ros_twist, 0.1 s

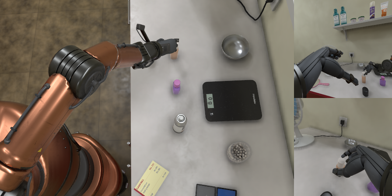R 710 -82 141, 47 46 -76, 71 -71 1, 28, tips 13 12 104, 12 67 105, 5 36 62, -8 34 55. L 559 190 377, 16 -82 -56, -90 12 -43, 81, tips 13 10 103, 18 -89 104, 3 -89 105, -11 -90 102. Camera 295 -429 1016, 20 26 -94, 69 -72 -5

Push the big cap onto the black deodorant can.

right_twist: {linear: {x: -0.140, y: 0.060, z: 0.009}, angular: {x: -0.06, y: 0.02, z: 0.16}}
right_gripper: {position: 0.051}
right_thumb: {thumb_x: 0.000, thumb_y: 0.000, thumb_z: 0.000}
right_index: {index_x: 0.000, index_y: 0.000, index_z: 0.000}
right_middle: {middle_x: 0.000, middle_y: 0.000, middle_z: 0.000}
right_ring: {ring_x: 0.000, ring_y: 0.000, ring_z: 0.000}
left_twist: {linear: {x: 0.000, y: 0.000, z: 0.000}, angular: {x: 0.00, y: 0.00, z: 0.00}}
left_gripper: {position: 0.081}
left_thumb: {thumb_x: 0.000, thumb_y: 0.000, thumb_z: 0.000}
left_index: {index_x: 0.000, index_y: 0.000, index_z: 0.000}
left_middle: {middle_x: 0.000, middle_y: 0.000, middle_z: 0.000}
left_ring: {ring_x: 0.000, ring_y: 0.000, ring_z: 0.000}
